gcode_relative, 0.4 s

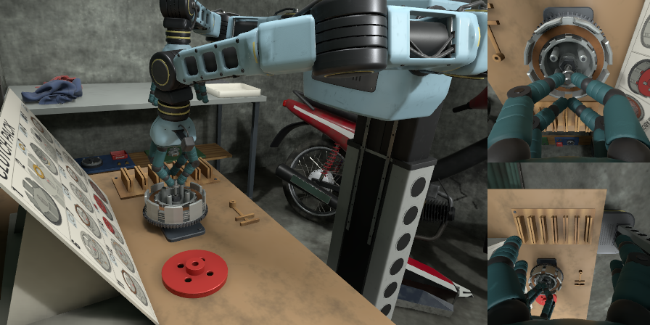R 394 -283 209, 0 1 -100, -100 -1 0, 112, tips 19 -66 131, 19 66 131, -19 66 131, -19 -66 131. L 485 -69 95, -1 -16 -99, 100 -2 -1, 5, tips 19 10 131, 19 -12 131, -19 -8 131, -19 5 131. Base. Camera 689 562 391, -47 -80 -37, -87 49 6

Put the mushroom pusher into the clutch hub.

T2 G91 G1 X0.2 Y-0.1 Z-9.5 A0.0 B0.0 C0.0 S0.0
